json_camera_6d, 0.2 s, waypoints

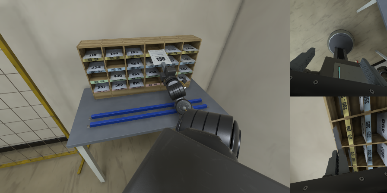R 108 -186 702, -21 -78 59, -5 61 79, 3. L -274 117 33, 0 78 63, 55 -53 65, 110. Base. Head -57 39. Camera 1401, 0 -78 -63
{"right": {"position": [0.108, -0.186, 0.702], "rotation": [0.976, -0.140, 0.165, -0.046, 0.610, 0.791], "gripper": 0.003}, "left": {"position": [-0.274, 0.117, 0.033], "rotation": [-0.835, -0.346, 0.429, 0.551, -0.526, 0.648], "gripper": 0.110}, "base": [0.000, 0.000, 0.000], "head": [-0.986, 0.680]}

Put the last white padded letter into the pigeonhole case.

{"right": {"position": [0.105, -0.200, 0.711], "rotation": [0.976, -0.134, 0.170, -0.046, 0.637, 0.770], "gripper": 0.000}, "left": {"position": [-0.274, 0.117, 0.033], "rotation": [-0.835, -0.346, 0.429, 0.551, -0.526, 0.648], "gripper": 0.110}, "base": [0.000, 0.000, 0.000], "head": [-0.986, 0.680]}
